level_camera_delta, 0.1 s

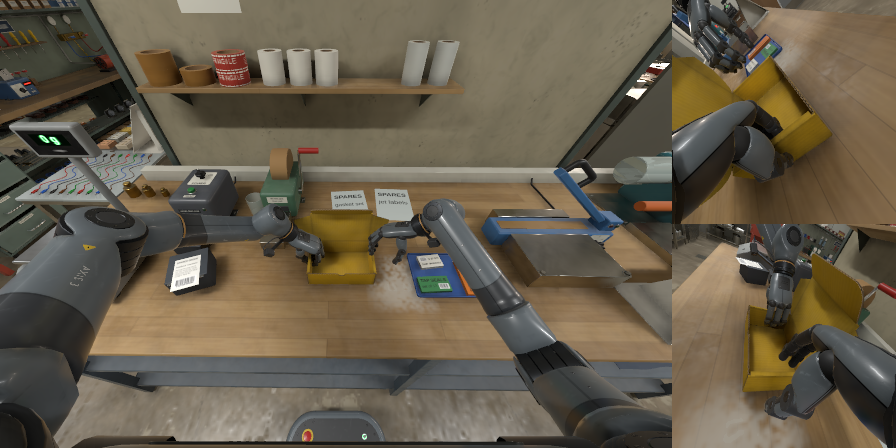R 150 566 419, -18 97 -18, -87 -7 49, 58, tips 17 10 124, 27 84 125, 6 84 125, -16 84 121. L -89 642 446, -4 100 4, -100 -4 -1, 3, tips 16 -39 122, 25 -58 123, 6 -59 124, -14 -59 120. Base. Head 0 46. Camera 1536, 0 72 70, 100 0 0

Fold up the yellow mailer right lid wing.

R510498503491514509499t500500500i500500500m500499500r501499500 L498511499499500501497t506466481i498520491m500512495r500505498 B500500500
